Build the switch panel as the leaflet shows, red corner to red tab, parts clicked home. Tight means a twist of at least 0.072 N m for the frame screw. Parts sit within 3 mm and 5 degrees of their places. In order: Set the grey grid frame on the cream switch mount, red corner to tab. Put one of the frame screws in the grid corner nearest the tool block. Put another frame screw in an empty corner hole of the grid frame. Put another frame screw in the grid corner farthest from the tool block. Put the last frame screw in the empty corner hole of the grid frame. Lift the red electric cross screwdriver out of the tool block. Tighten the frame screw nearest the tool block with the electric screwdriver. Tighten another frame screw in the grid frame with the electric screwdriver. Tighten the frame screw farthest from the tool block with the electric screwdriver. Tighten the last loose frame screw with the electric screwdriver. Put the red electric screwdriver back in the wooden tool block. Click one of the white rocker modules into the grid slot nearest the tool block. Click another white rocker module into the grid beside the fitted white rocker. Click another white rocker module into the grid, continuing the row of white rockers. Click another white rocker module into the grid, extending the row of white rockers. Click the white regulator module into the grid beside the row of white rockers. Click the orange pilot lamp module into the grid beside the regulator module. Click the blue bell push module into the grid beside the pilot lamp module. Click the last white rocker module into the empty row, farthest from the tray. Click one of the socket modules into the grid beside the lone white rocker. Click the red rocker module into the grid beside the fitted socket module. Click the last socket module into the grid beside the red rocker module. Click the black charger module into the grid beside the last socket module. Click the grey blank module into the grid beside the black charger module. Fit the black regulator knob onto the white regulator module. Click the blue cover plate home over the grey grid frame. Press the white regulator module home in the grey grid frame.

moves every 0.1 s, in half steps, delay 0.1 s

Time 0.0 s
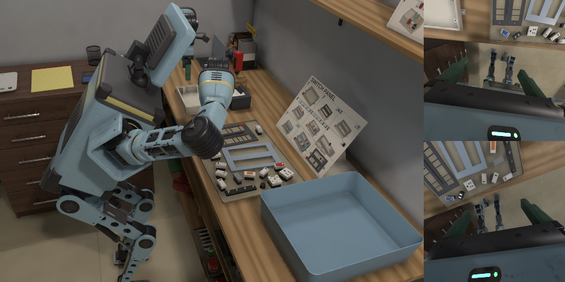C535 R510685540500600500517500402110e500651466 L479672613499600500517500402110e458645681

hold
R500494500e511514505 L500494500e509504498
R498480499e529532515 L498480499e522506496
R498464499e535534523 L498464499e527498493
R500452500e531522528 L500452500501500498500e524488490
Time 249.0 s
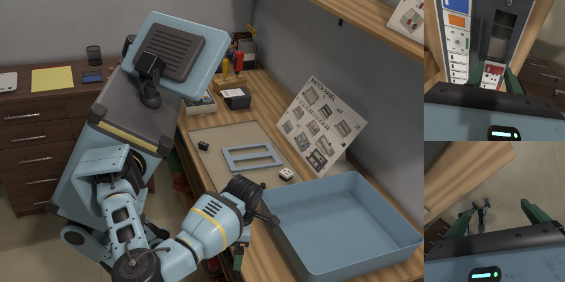C535 R525709415500600501496501400110e472664361 L476736691500600500405500469044e420659643

L500520500
L500520500
L500514500
L500510500
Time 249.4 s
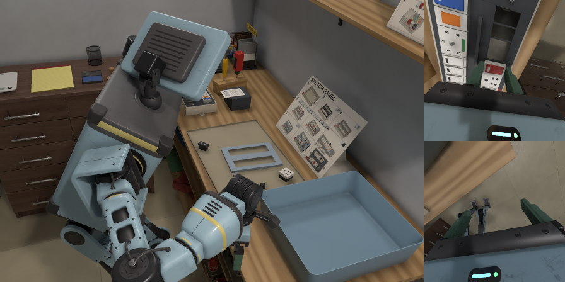C535 R525709415500600501496501400110e472664361 L476740691500600500405500469044e421660643

hold
L500506500
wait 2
L500516500
L499524498
L499526498
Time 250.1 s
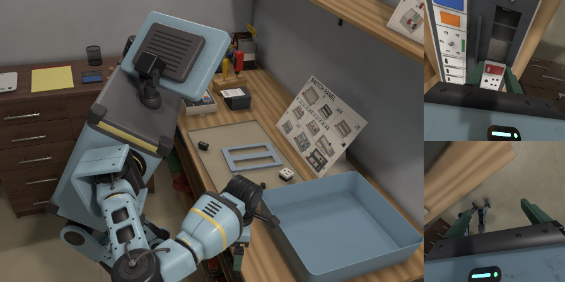C535 R525709415500600501496501400110e472664361 L476740692501600500405501469044e422660643

L499522498
L501510497
L501498497
L501494497
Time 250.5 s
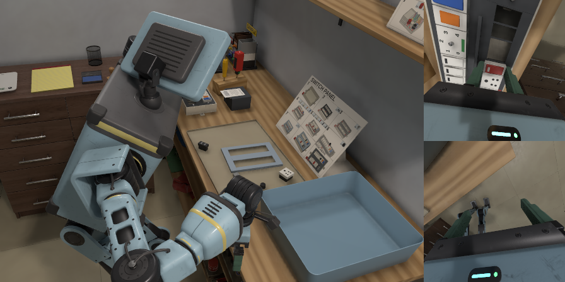C535 R525709415499600501496501400110e472664361 L476741692501600501405501469044e422660643

hold
L499496498
L501498497
hold
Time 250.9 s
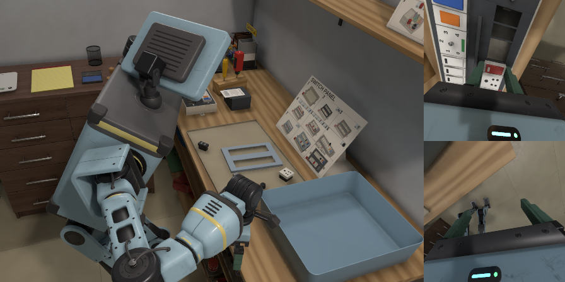C535 R525709415500600501496501400110e472664361 L476740692501600500405501469044e422660643

hold
L501498497499500503510
L501498497499500503507
hold
hold
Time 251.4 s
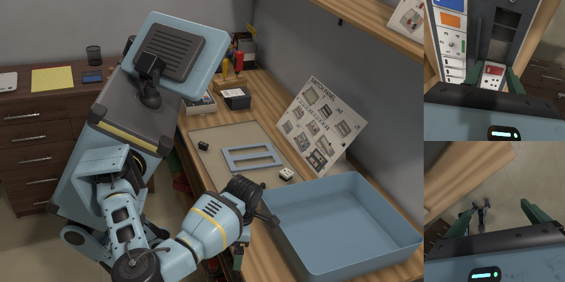C535 R525709415500600501496501400110e472664361 L476740691500600500405500469051e422660643

L498500501500500500500
hold
hold
hold
L500488500
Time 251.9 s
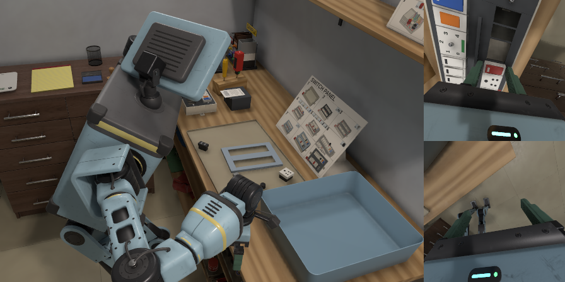C535 R525709415500600501496501400110e472664361 L476740691500600500405500469051e422660643

L502472499
L507456495500498500500
L517446486500496500503
L543454463500488500500e502492499
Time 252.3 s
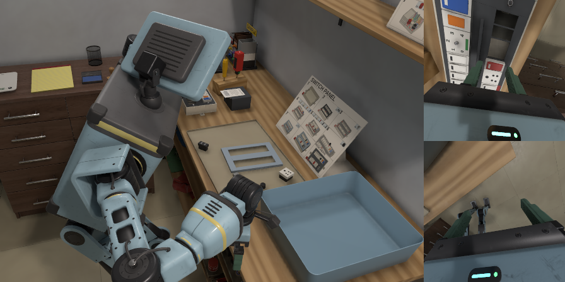C535 R525709415500600501496501400110e472664361 L477734691500600500405500468051e421658643

L569466441500478500500e516498506
L590482426500468500500e528500510
L598496416499462498500e542506515
L598502413499460498500e550514517
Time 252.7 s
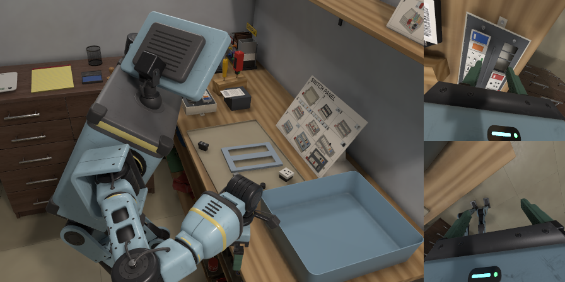C535 R525709415500600501496501400110e472664361 L490726679500600500411500454054e424657643

L595502413500458500500
L593502410500458500500
L592502408499458498500
L591502406499458498500
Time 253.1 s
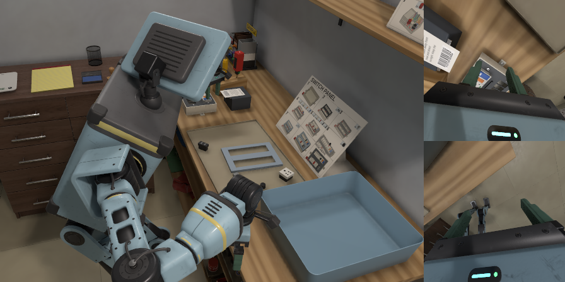C535 R525709415500600501496501400110e472664361 L511727659499600500430500429054e436661647

L589502403499458498500
L586502402499460498500
L585502401499458498500
L583502397500458500500
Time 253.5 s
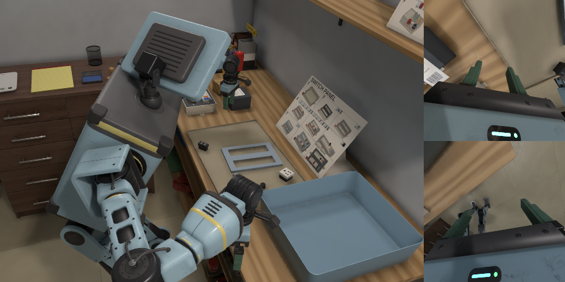C535 R525709415500600501496501400110e472664361 L530727638500600500455500411054e454670648

L580502397500458500500e603544478
L576502395499458498500e601536470
L575502393499460498500e599534461
L572504390500460500500e600534451
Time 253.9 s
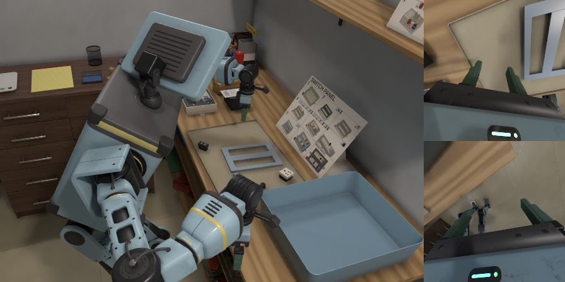C535 R525709415500600501496501400110e472664361 L547727615500600500485500401054e477680643

L571502391500458500500e599528442
L567502389499458498500e594522436
L564502388499460498500
L563502387499460498500
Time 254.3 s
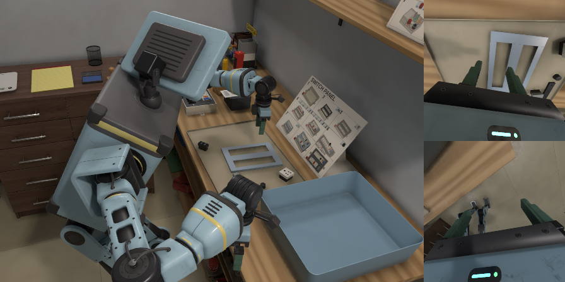C535 R525709415499600501496501400110e472664361 L563728590499600500516500401054e499686630

L559502384500458500500
L558502383500458500500
L556506384499460498500e567500403
L551514390499466498500
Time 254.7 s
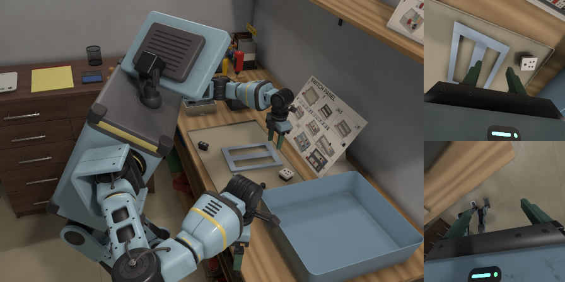C535 R525709415500600501496501400110e472664361 L576728564499600500546500411054e516689610

L544526405501472497500
L531542433499482498500
L517554464500492500500
L507550488
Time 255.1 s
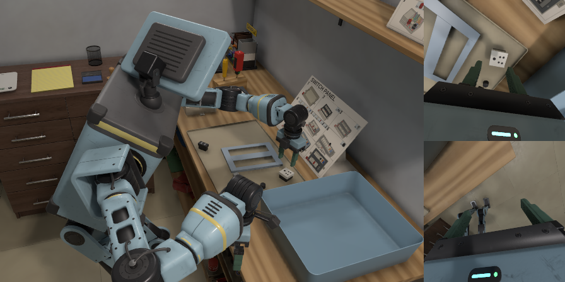C535 R525709415500600501496501400110e472664361 L585734543499600500564500423054e526690591

L502536499
L501516502499500498500
L500504500
hold
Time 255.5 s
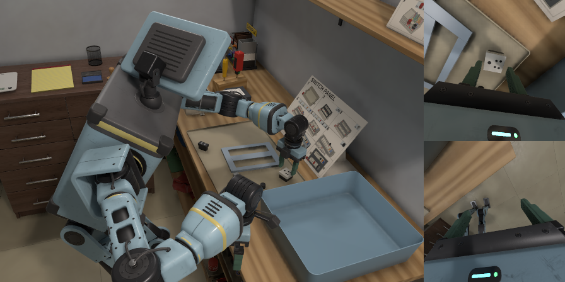C535 R525709415500600501496501400110e472664361 L586741542499600500565500424054e525694588

hold
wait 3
L502504503
L505510507
L503518505
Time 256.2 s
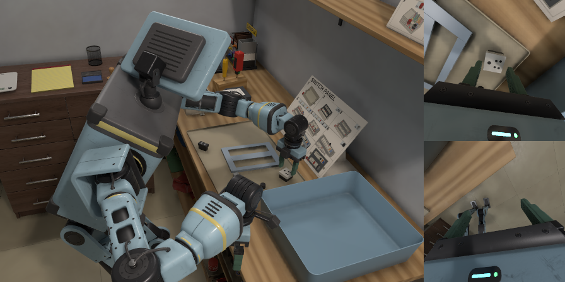C535 R525709415500600501496501400110e472664361 L586742542500600500565500424054e525694589

L499526503
L500522500
L500512500
hold
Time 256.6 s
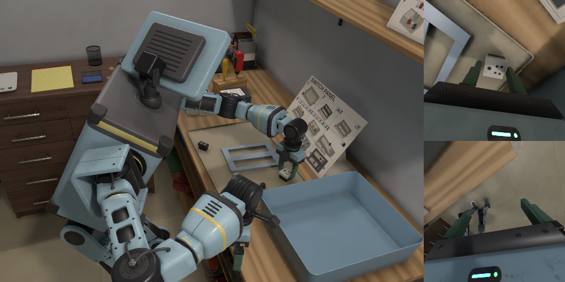C535 R525709415500600501496501400110e472664361 L587746543500600500565500424054e525696588

L500502500
L500500500500500500460
L500500500500500500460
L500500500500500500460
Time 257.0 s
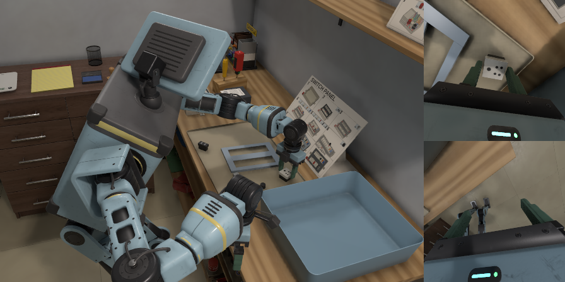C535 R525709415500600501496501400110e472664361 L586747543500600500565500424046e525696588

L500500500500500500490
L500500500500500500490
L500500500500500500490
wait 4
L500488500
L500474500
L500452500e506474505
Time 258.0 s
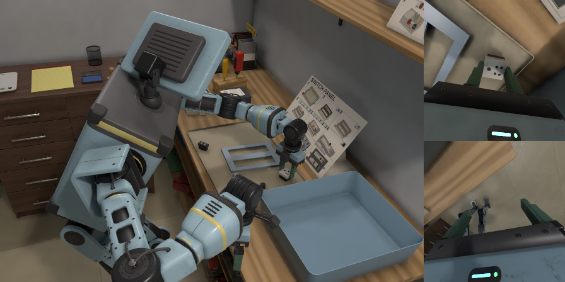C535 R525709415499600501496501400110e472664361 L586746543500600500565500424044e525696589

L499436503e507466507
L497434517500508500500e502468518
L492444537500518500500
L484454569500532500500
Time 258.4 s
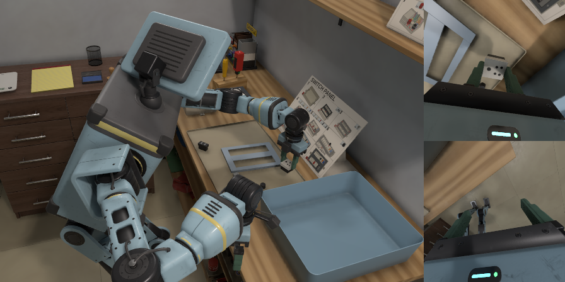C535 R525709415500600501496501400110e472664361 L586734544500600500563500422044e526690591

L478464595501546502500
L473476613501554502500
L469484618500558500500
L469490621500558500500e444486582
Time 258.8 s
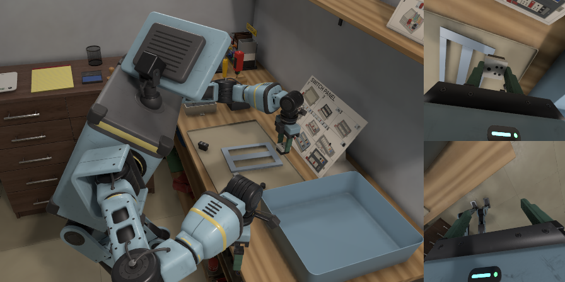C535 R525709415500600501496501400110e472664361 L582726564500600500535500406044e520687606

L469492621501556502500e443482573
L470492620501556502500e445484564
L471492614501556502500e446486556
L475492602501548502500
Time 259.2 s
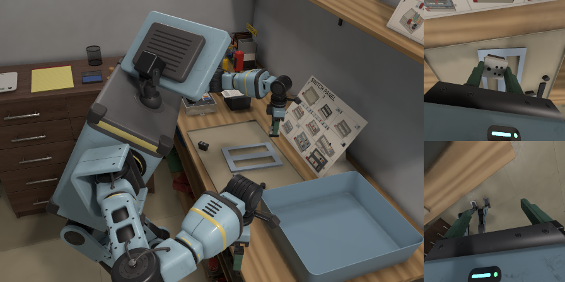C535 R525709415500600501496501400110e472664361 L575724590500600500492500400044e507684623

L480492581500536500500
L487496555502522499500
L492498534
L496500515
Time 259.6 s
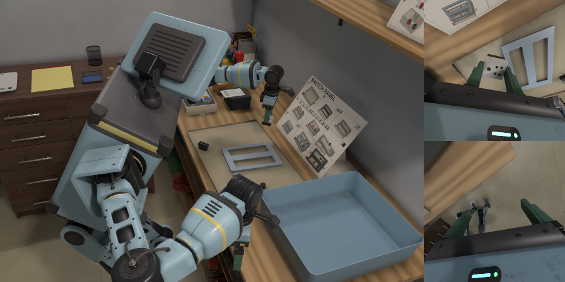C535 R525709415500600501496501400110e472664361 L571722608500600500465500406044e499682631

hold
hold
B499500501
B492503511
B481507528
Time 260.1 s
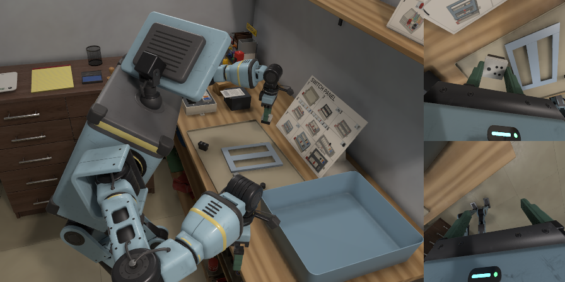C535 R525709415499600501496501400110e472664361 L570722610500600500464500407044e498681632

B470510544
B465511551
B468511547
B478508533
